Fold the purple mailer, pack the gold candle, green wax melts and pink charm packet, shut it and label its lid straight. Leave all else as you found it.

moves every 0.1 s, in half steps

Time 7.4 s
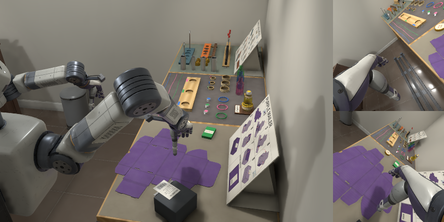C531 R502690501500600500523500597096t515488623i521606624m504606625r487607622l472604602e475588420 L411675564500600500477500403096t515512623i521394624m504394625r487393622l472396602e324645547

hold
R500496500 L500496500
R500488500e500488500 L500488500e500488500
R500478500e502476501 L500478500e500476500
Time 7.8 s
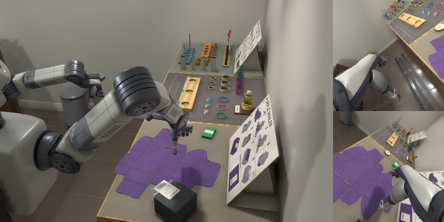C531 R502688501500600500523500597096t515488623i521606624m504606625r487607622l472604602e475587420 L411673564500600500477500403096t515512623i521394624m504394625r487393622l472396602e324644547

R500468500e502466501 L500468500e500466500
R500460500e498460499 L500458500e500460500
R500448500e495456497 L500448500e501454498
R500448500e495454497 L500450500e501454498
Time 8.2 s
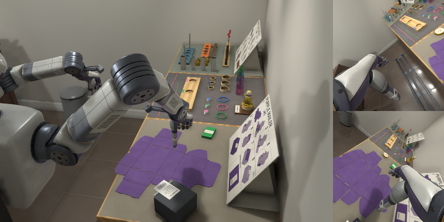C531 R502679501500600500523500597096t515488623i521606624m504606625r487607622l472604602e475579420 L411664564500600500477500403096t515512623i521394624m504394625r487393622l472396602e324636547

R500454500e498456499 L500456500e500456500
R500460500e500458500 L500460500e500460500
R500460500e500460500 L500458500e500460500
R500462500e500460500 L500460500e500460500
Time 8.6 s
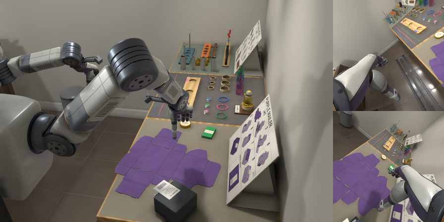C531 R502670501500600500523500597096t515488623i521606624m504606625r487607622l472604602e474570420 L411655564500600500477500403096t515512623i521394624m504394625r487393622l472396602e324626547

R500460500e500460500 L500460500e500460500
R500460500e501460498 L500462500e500460500
R500458500e501458498 L500458500e500458500
R500458500e500458500 L500458500e500458500
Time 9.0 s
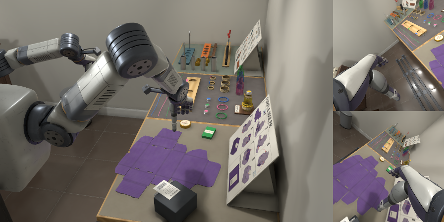C531 R502662501500600500523500597096t515488623i521606624m504606625r487607622l472604602e474561420 L411647564500600500477500403096t515512623i521394624m504394625r487393622l472396602e324618547

R500460500e500458500 L500460500e500460500
R500460500e502458501 L500460500e500460500
R500458500e500456500 L500458500e500458500
R500458500e500458500 L500456500e500456500
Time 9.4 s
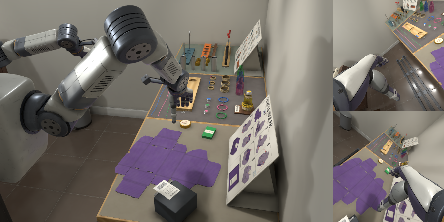C531 R502652501500600500523500597096t515488623i521606624m504606625r487607622l472604602e474552420 L411637564500600500477500403096t515512623i521394624m504394625r487393622l472396602e324609547

R500458500e500458500 L500458500e500456500
R500458500e500458500 L500458500e500458500
R500460500e500460500 L500460500e500460500
R500464500e502462501 L500464500e500462500
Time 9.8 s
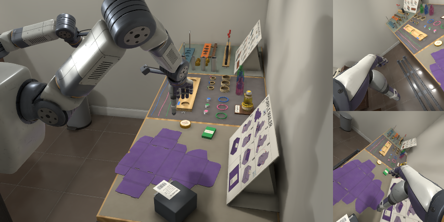C531 R502643501500600500523500597096t515488623i521606624m504606625r487607622l472604602e474543420 L411628564500600500477500403096t515512623i521394624m504394625r487393622l472396602e324600547

R500470500e505464503 L500470500e500466500
R500482500e507472504 L500482500e499476502
R500492500 L500492500
hold
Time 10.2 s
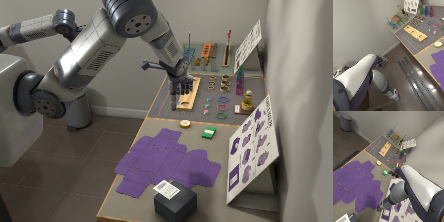C531 R502640501500600500523500597096t515488623i521606624m504606625r487607622l472604602e476537421 L411625563500600500477500403096t515512623i521394624m504394625r487393622l472396602e324594547

hold
hold
hold
hold
B501500497
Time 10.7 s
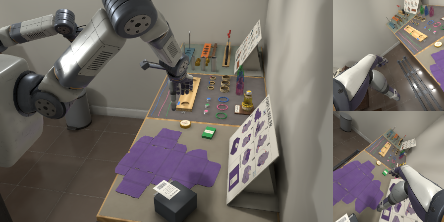C531 R501640501500600500523500597096t515488623i521606624m504606625r487607622l472604602e475538420 L411625564500600500477500403096t515512623i521394624m504394625r487393622l472396602e324595547

B504500490
B507500483
B510500477
B513500470
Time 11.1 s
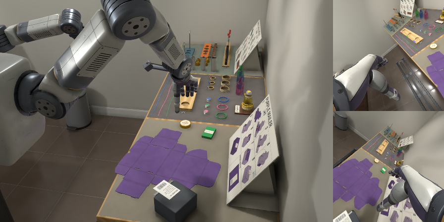C531 R506640496500600500528500596096t515488623i521606624m504606625r487607622l472604602e475537418 L420625563500600500472500404096t515512623i521394624m504394625r487393622l472396602e330595551

B516501464
B519502457
B522502451
B526503446
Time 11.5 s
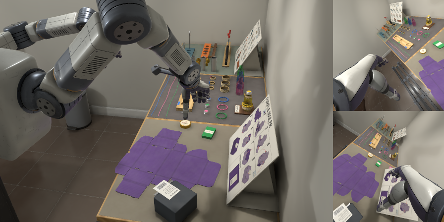C531 R515639484500600500541500591096t515488623i521606624m504606625r487607622l472604602e474538411 L438625563500600500459500409096t515512623i521394624m504394625r487393622l472396602e347595562

B528505442
B531507437
B533509432
B536512429
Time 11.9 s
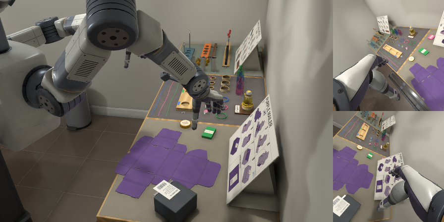C531 R523640467500600500559500581096t515488623i521606624m504606625r487607622l472604602e468538403 L464625559500600500442500419096t515512623i521394624m504394625r487393622l472396602e373594576

B537515426
B539518422
B539520420
B539524419
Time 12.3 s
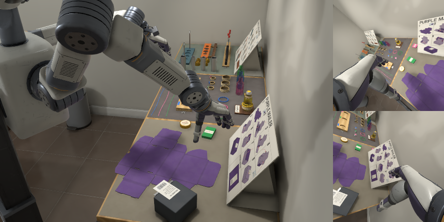C531 R524640448500600500576500565096t515488623i521606624m504606625r487607622l472604602e457538399 L489625552500600500424500435096t515512623i521394624m504394625r487393622l472396602e405594589

B539527417
B538530417
B535532417
B532533418
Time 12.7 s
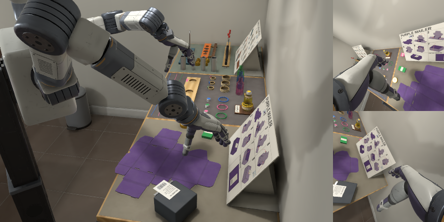C531 R516640430500600500590500543096t515488623i521606624m504606625r487607622l472604602e439538399 L508625540500600500410500457096t515512623i521394624m504394625r487393622l472396602e437594597

B530535418
B527536420
B523536423
B520535425
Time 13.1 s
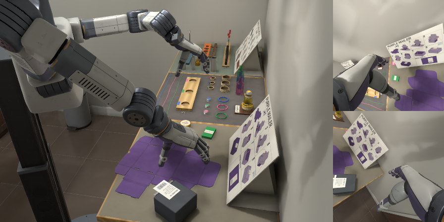C531 R502640418500600500597500523096t515488623i521606624m504606625r487607622l472604602e417538406 L518625527500600500403500477096t515512623i521394624m504394625r487393622l472396602e464594597

B517534428
B514532432
B511530437
B508528441
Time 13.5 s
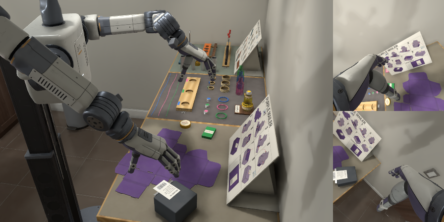C531 R480640409500600500600500500096t515488623i521606624m504606625r487607622l472604602e397538415 L520625511500600500400500500096t515512623i521394624m504394625r487393622l472396602e483594593

B506525447
B505522453
B503519458
B502516464
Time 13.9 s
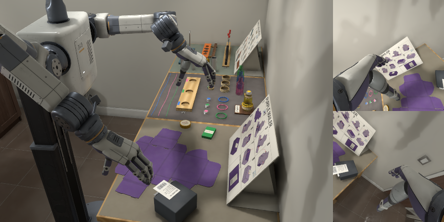C531 R465640406500600500599500487096t515488623i521606624m504606625r487607622l472604602e382538424 L518625502500600500401500513096t515512623i521394624m504394625r487393622l472396602e493594587

B502512470
B500510477
B500507483
B501504490
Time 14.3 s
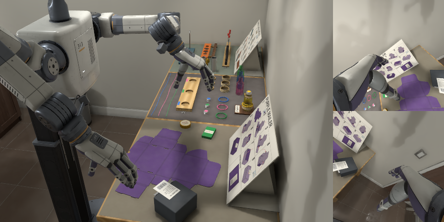C531 R455640405500600500598500479096t515488623i521606624m504606625r487607622l472604602e374538429 L515625496500600500402500521096t515512623i521394624m504394625r487393622l472396602e497595583

hold
hold
L501500498
hold
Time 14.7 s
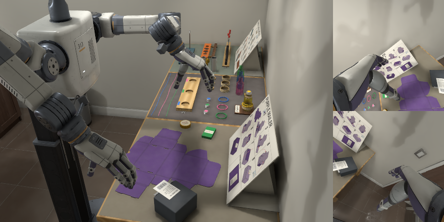C531 R455640405500600500598500479096t515488623i521606624m504606625r487607622l472604602e374537429 L516625496500600500402500521096t515512623i521394624m504394625r487393622l472396602e498595583

hold
hold
hold
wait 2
R502502501
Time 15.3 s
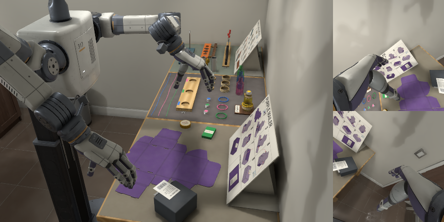C531 R455640405500600500598500479096t515488623i521606624m504606625r487607622l472604602e374537430 L516625496500600500402500521096t515512623i521394624m504394625r487393622l472396602e498594583

R507504504501496498500
R512508511501494496500
R517514514500492493500
R521518516500490493500e506518480
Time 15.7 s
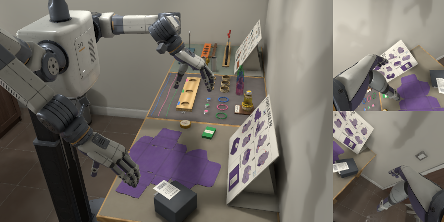C531 R457641406502600500598498482096t515488623i521606624m504606625r487607622l472604602e374540427 L516625496500600500402500521096t515512623i521394624m504394625r487393622l472396602e498594583

R527520520501488491500e508524477
R531524525501486488500e507532471
R533528529499484487500
R535528530497486486500
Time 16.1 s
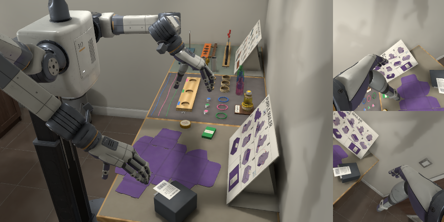C531 R464646412510599501599490493096t515488623i521606624m504606625r487607622l472604602e375546421 L516625496500600500402500521096t515512623i521394624m504394625r487393622l472396602e498594583

R537530532498486484500
R537532532497486486500
R536536533496488485500e506564463
R533538537494490487500e504576462
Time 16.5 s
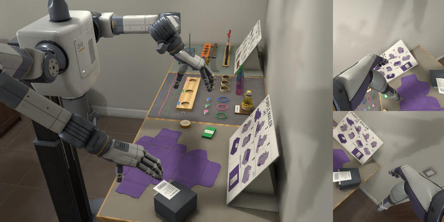C531 R472653418521598500598479503096t515488623i521606624m504606625r487607622l472604602e377558413 L516625496500600500402500521096t515512623i521394624m504394625r487393622l472396602e498595583

R531540537493490488500e501580462
R526544537491490492500e503582466
R520546535492492494500e502586472
R515548539492492497500e497590476
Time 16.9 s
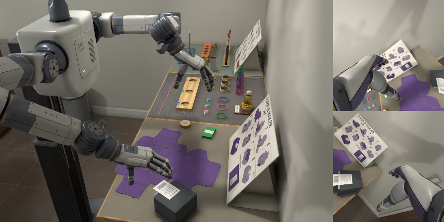C531 R478661425527596497596474510096t515488623i521606624m504606625r487607622l472604602e377575406 L516625496500600500402500521096t515512623i521394624m504394625r487393622l472396602e498595583

R510550543490490501500e501592481
R503552545492490504500e497592486
R497554548493488507500e496596492
R492552552493486510500
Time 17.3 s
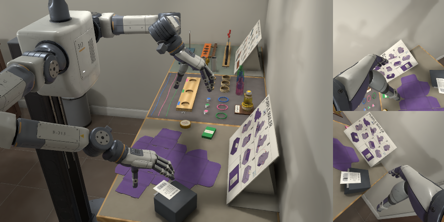C531 R479674435524597493596477519096t515488623i521606624m504606625r487607622l472604602e377595403 L516625496500600500402500521096t515512623i521394624m504394625r487393622l472396602e498595583

R486550558496482514500
R481548562497478515500e492596512
R477542567499474512500e491592518
R472538570502470511500e487588523
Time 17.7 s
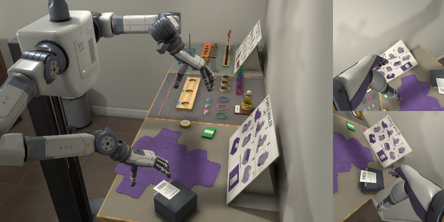C531 R476683447516598494594486531096t515488623i521606624m504606625r487607622l472604602e375616406 L516625496500600500402500521096t515512623i521394624m504394625r487393622l472396602e498594583

R471530572505468511500e489582527
R473524573506466509500e490580529
R473518573508466506500e488576533
R472510570511464502500e487568534
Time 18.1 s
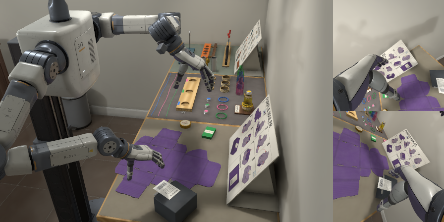C531 R469689465510600502583491555096t515488623i521606624m504606625r487607622l472604602e373633412 L516625496500600500402500521096t515512623i521394624m504394625r487393622l472396602e498595583

R473504566510464499500e487560534
R475498563512468496500e488554536
R478494558513470494500e489550534
R482492553513470492500e489544534
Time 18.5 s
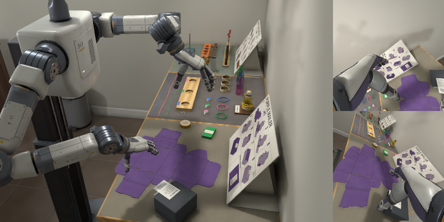C531 R464689479510599513567483572096t515488623i521606624m504606625r487607622l472604602e370645419 L516625496500600500402500521096t515512623i521394624m504394625r487393622l472396602e498595583

R483492547511474491500e491538532
R485490541510478492500e491532528
R488490533510482492500e493528524
R491490525509486494500e494522520
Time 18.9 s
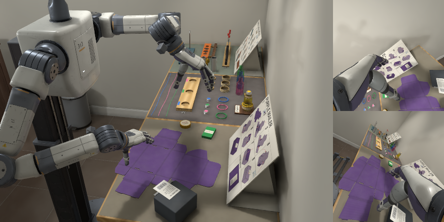C531 R461687488514596523553474581096t515488623i521606624m504606625r487607622l472604602e369652425 L516625496500600500402500521096t515512623i521394624m504394625r487393622l472396602e498594583

R492492519506488494500e494516516
R494494513505492496500e498510511
hold
R501500503
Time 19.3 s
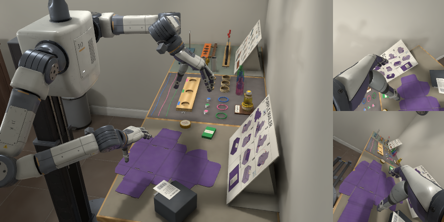C531 R459686491515595527547469583096t515488623i521606624m504606625r487607622l472604602e368654428 L516625496500600500402500521096t515512623i521394624m504394625r487393622l472396602e498595583

hold
R500500500
hold
R509512497 L498508506498506499500
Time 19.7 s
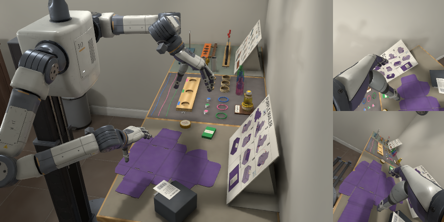C531 R460686491515595527547469583096t515488623i521606624m504606625r487607622l472604602e368654428 L515625496500600500402500521096t515512623i521394624m504394625r487393622l472396602e498594583

R534540492 L493530524497520498500
R555562489 L491552542495532497500
R560570489498500499500 L491560549492536497500
R554570491 L491560549492538497500
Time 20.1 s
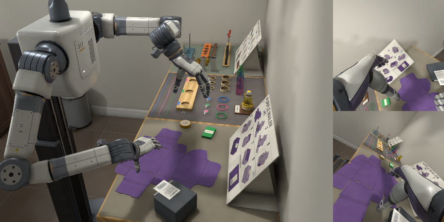C531 R470699489515595527547469583096t515488623i521606624m504606625r487607622l472604602e375660432 L514635504502600495410504543096t515512623i521394624m504394625r487393622l472396602e499602597

R540568491 L488558547492538497500
R526556493 L485556545493538496500
R512530496 L486556546493536496500e478534587
L489558545492536497500e473532588
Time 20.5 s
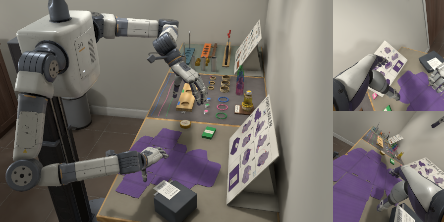C531 R475708488515595527547469583096t515488623i521606624m504606625r487607622l472604602e380665436 L512646512503599490423509563096t515512623i521394624m504394625r487393622l472396602e496611616

R500500500 L490560548494538498500e469528583
L490558548492538497500
L489556545492536497500
L489556545493536496500
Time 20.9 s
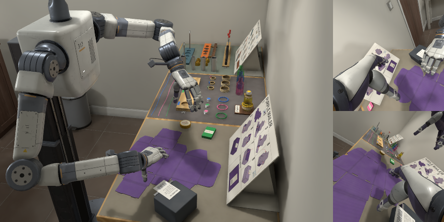C531 R475708488515595527547469583096t515488623i521606624m504606625r487607622l472604602e380665436 L509660523502599484446514583096t515512623i521394624m504394625r487393622l472396602e489617633

L489556545493538496500
L489560545494538498500
L491558547492538497500
L491558547493538496500
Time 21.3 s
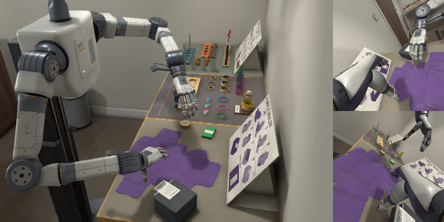C531 R475708488515595527547469583096t515488623i521606624m504606625r487607622l472604602e380665436 L507672533499598479471520594096t515512623i521394624m504394625r487393622l472396602e482618644

L491558547493538496500
L491558547493538496500
L492558545493538496500
L490558544493538496500
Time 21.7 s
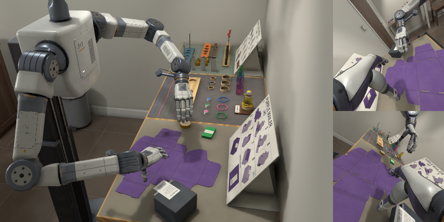C531 R475708488515595527547469583096t515488623i521606624m504606625r487607622l472604602e380665436 L505683542496597475495525597096t515512623i521394624m504394625r487393622l472396602e477622649

L489558545493538496500
L490558544492538497500
L493564543492538497500
L498570535493532496500e495536482
